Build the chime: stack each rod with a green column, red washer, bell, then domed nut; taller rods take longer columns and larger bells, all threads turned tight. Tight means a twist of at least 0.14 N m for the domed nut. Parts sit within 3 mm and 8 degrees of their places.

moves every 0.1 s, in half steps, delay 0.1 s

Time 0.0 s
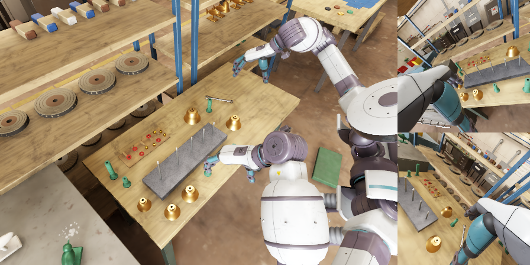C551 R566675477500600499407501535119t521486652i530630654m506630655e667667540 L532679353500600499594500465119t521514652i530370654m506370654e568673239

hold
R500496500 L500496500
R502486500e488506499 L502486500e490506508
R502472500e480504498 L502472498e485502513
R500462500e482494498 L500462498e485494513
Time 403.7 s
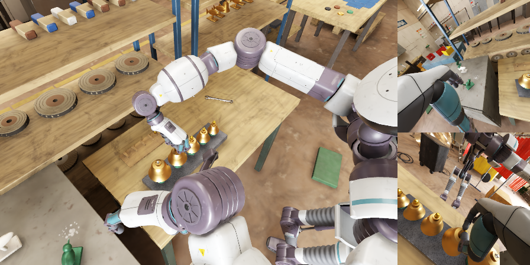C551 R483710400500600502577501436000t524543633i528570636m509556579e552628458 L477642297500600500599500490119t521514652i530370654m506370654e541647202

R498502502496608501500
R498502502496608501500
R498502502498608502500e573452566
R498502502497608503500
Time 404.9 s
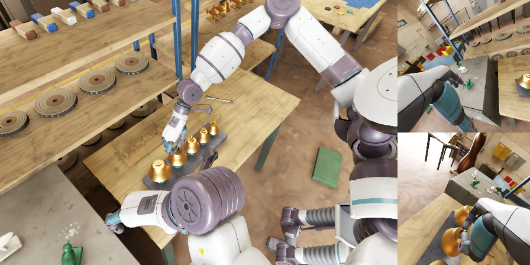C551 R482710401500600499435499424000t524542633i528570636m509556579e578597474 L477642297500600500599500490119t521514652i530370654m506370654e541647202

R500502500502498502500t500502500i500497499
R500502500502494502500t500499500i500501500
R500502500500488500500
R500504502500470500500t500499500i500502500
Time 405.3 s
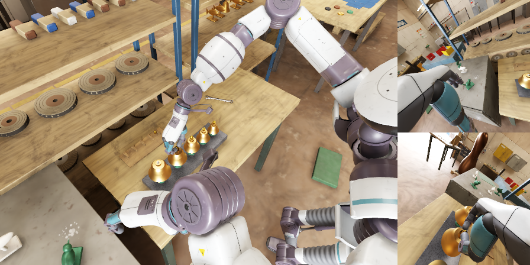C551 R482710401499600500438499422001t524542633i527570636m509556579e578597474 L478642297500600500599500490119t521514652i530370654m506370654e541647202

R500502502500448500500t500498500
R497502503500422500500t500496500i500503500
R498502502500402500500t500493500i499508500m500499504
R498502500498392498500i499508499m500500507
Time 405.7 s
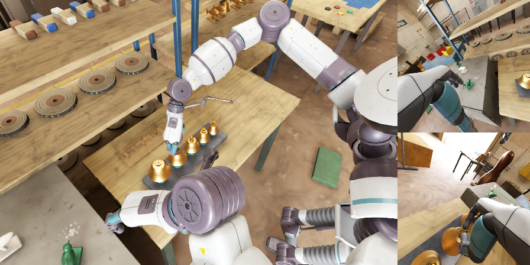C551 R482710401499600500477500403005t524539633i527573636m509556579e575613480 L478642297500600500599500490119t521514652i530370654m506370654e541647202

R499500496498388498500t501498500m500500507e426560438
R499500496500388498500m499500507
R499498496502390498500m499499506
R500500498502390498500t500501500m500499505
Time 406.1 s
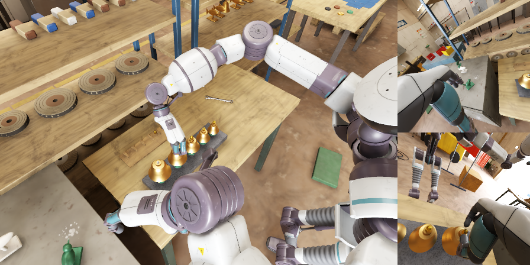C551 R482711401499600499554500416012t524536633i526580635m509555588e562628470 L477642297500600500599500490119t521514652i530370654m506370654e541646202

R500500498504390499500m500499503e441500409
R500500498504390499500m500500502
R500498498504390499500
R500500498504390499500e473478439
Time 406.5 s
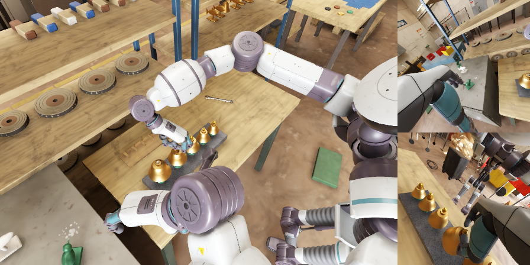C551 R483711400499600498598500480011t524536633i526580635m508554592e550630454 L477642297500600500599500490119t521514652i530370654m506370654e541646202

R500498498504390501500
R502498500504390501500
R502500500504390501500e502462490
R500498500503390503500
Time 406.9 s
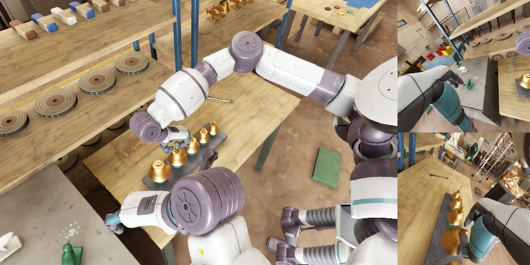C551 R483711400500600498583501556011t524536633i526580635m508555593e546625445 L477642297500600500599500490119t521514652i530370654m506370654e541646202

R500498500503390503500e519452515
R500498502502390502500
R500498502502390502500e536452541
R500498502500388502500
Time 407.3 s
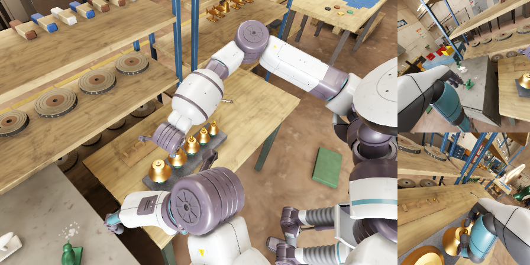C551 R483711401501600499517501598011t524536633i526580635m508555593e550617448 L477642297500600500599500490119t521514652i530370654m506370654e541647202

R500496502500388502500
R500498502500390502500e561474577
R500498502498390502500
R500498500498390502500e574490588
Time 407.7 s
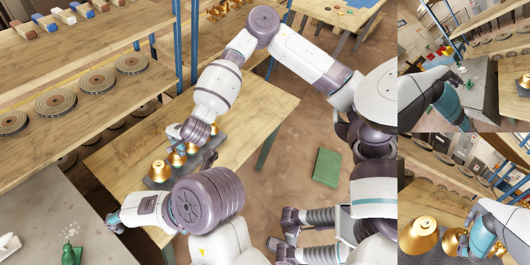C551 R483711401501600500441501581011t524536633i526580635m508555593e560609461 L477642297500600500599500490119t521514652i530370654m506370654e541647202

R500500500497392503500
R500498500495408503500e566506572
R500498502495430503500
R500498500498460502500
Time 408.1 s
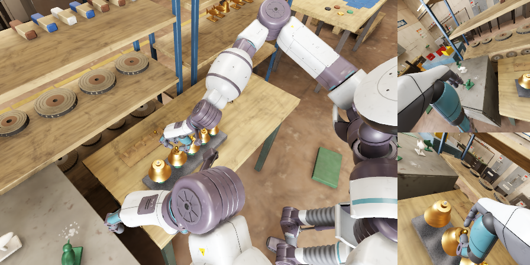C551 R483710401501600500403501523011t524536633i526580635m508555593e573609476 L478642297500600500599500490119t521514652i530370654m506370654e541647202

hold
R498498500498498502500
hold
hold
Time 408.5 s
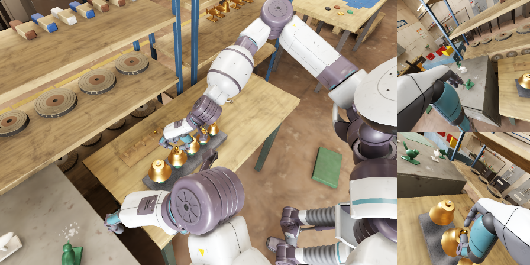C551 R482710401500600500401500512011t524536633i526580635m508555593e577610480 L477642297500600500599500490119t521514652i530370654m506370654e541646202

Rt500501500i500499500
Rt500504500i500495500
R500500498500502500500
Ri500495500
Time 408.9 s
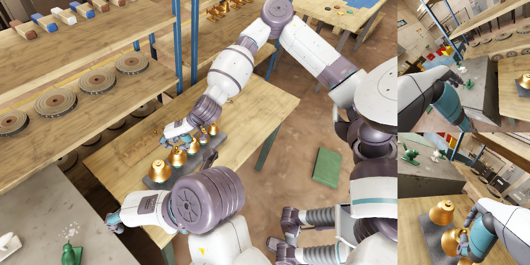C551 R482710401500600499401500512007t524538633i526578635m508555593e577610480 L477642297500600500599500490119t521514652i530370654m506370654e541646202

R498500500500502500500t500502500i501495500
R498500502500504500500t500502500
R498500502500506500500t500503500i501495500
R500500500500514500500t499498500i500495500
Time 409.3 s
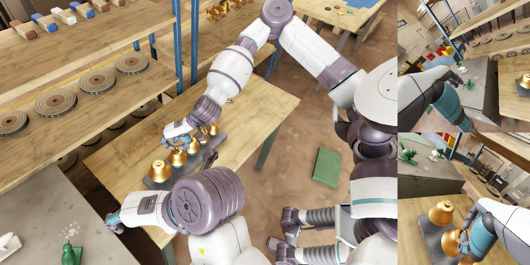C551 R482710401500600499401500515002t525541633i527572635m508555593e577610480 L477642297500600500599500490119t521514652i530370654m506370654e541646202

R500500500500524500500
R500502500500540500500t500501500i499500500e476490472
R502502500500560498500t501505499i501497498m500500499
R502500498500582498500t501509497i501494496m500499496
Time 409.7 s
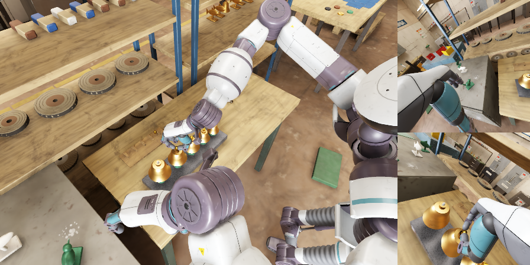C551 R482710402500600499407500537002t524540633i527570636m508555593e574609477 L477642297500600500599500490119t521514652i530370654m506370654e541647202

R502500498502598498500t501510496i502491495e433500423
R500502498502606498500m500500496
R500502498504608499500i502490495m500500496e433512415
R500502498502608498500m500500496
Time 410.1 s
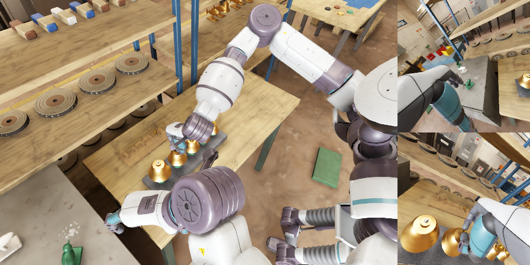C551 R483710402500600498454502589000t524542633i527570636m508554588e562610464 L478642297500600500599500490119t521514652i530370654m506370654e541646202

R500502498502608498500m500500496
R500502498503608497500e452538438
R499504496503608497500m500500496
R499504496500608498500
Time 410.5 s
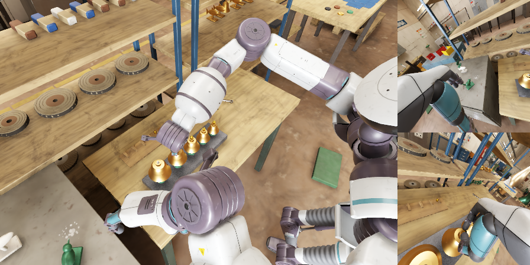C551 R484710401499600499530501595000t524542633i527570636m508554584e551616450 L477642297500600500599500490119t521514652i530370654m506370654e541646202

R498504498500608498500m500500496e477540474
R498504498500608498500
R498504498500608498500i502490494m500501498
R496504499498608498500
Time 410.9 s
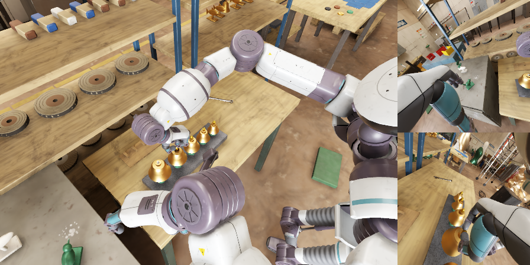C551 R484710400499600500589501546000t524542633i527570636m508554579e547624445 L477642297500600500599500490119t521514652i530370654m506370654e541647202

R496504499498608500500
R498504500498608500500e519518545
R498504502498608500500
R498504502498608500500
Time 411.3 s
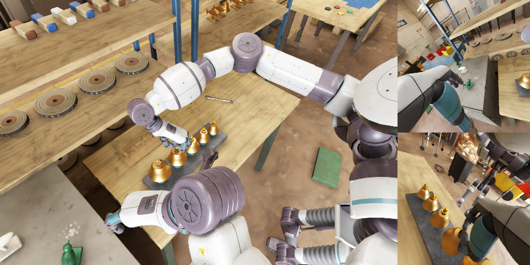C551 R483710400500600501595501470001t524542633i527570636m508555579e549630451 L477642297500600500599500490119t521514652i530370654m506370654e541647202

R498504502498608500500
R498504502498608502500e561492585
R497504503498608502500
R497502503496610501500e578468583
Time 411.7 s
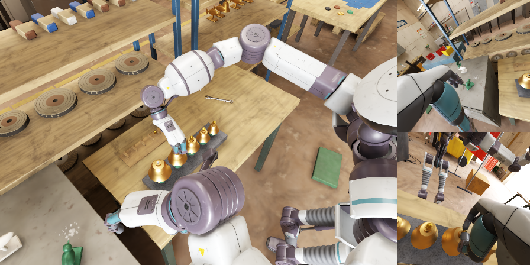C551 R482710400500600502546502411001t524542633i528570636m508555579e559629467 L477642297500600500599500490119t521514652i530370654m506370654e541647202

R499502504496610501500
R500502502497606503500
R500502502497602503500
R500502500497586503500e539394492
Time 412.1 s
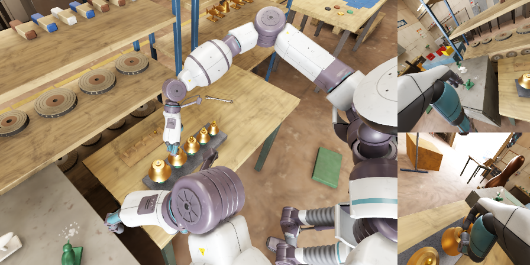C551 R482710401501600501471501404001t524542633i527570636m508555579e573618480 L478642297500600500599500490119t521514652i530370654m506370654e541647202

R502502500498566502500
R502502500500538502500
R500502498500514502500
hold
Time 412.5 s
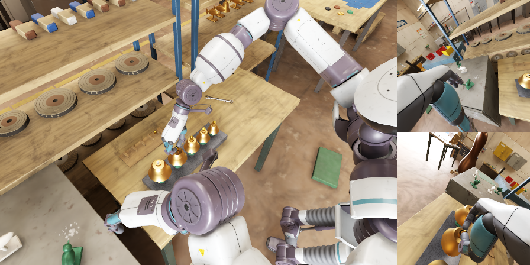C551 R481710401500600500435500424001t523542633i527570636m508555579e578599475 L477642297500600500599500490119t521514652i530370654m506370654e541647202

hold
R500500502500500500500
hold
hold
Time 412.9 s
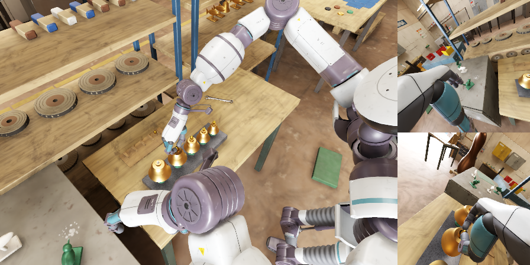C551 R481710401500600499435500424001t524542633i527570636m508555579e578599475 L477642297500600500599500490119t521514652i530370654m506370654e541647202

hold
R500502500500498500500t501506498i501493496
R502502498500496502500t500501499i500498499
R502502498500494502500t500499500i500501500
R502502500500490500500
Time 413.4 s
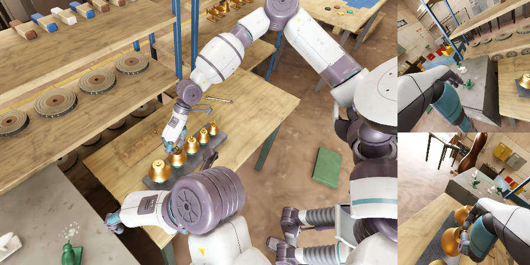C551 R481710401500600499436499423001t524542633i527570636m508555579e578599476 L477642297500600500599500490119t521514652i530370654m506370654e541647202

R500502500500472500500t500498500i500501500
R500502500500450500500t500498500i500502500
R500502502500424500500t500496500i499505499m500499503
R498502502500406500500t500494500i499509499m500500507
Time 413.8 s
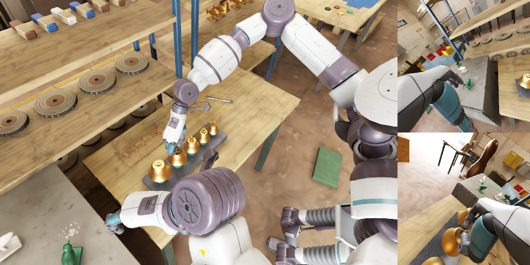C551 R482710401499600500453500412003t524540633i527572636m508555579e577610480 L478642297500600500599500490119t521514652i530370654m506370654e541647202

R498502500498394498500m500499510
R499500496500390498500t500498501m500499509
R499500494500390498500t500501501m500500507e420534418
R501500496502390498500
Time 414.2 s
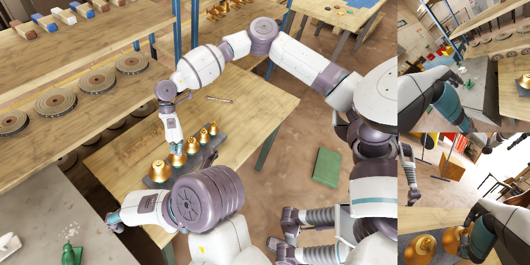C551 R482711401499600499525500403012t524535633i526580635m508554588e566628476 L477642297500600500599500490119t521514652i530370654m506370654e541647202

R501500496503390497500m500501502
R500500498505390497500
R500500498504390499500m500500501
R500500498504390499500e460482423
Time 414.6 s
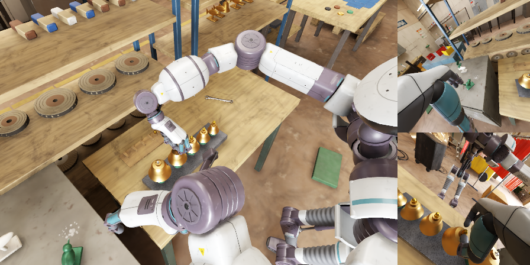C551 R483711400499600498587500450011t524536634i526581635m508554592e552632459 L477642297500600500599500490119t521514652i530370654m506370654e541647202

R501500496504390501500
R500498498504390501500
R502498500504390501500
R502498500504390501500e501460486
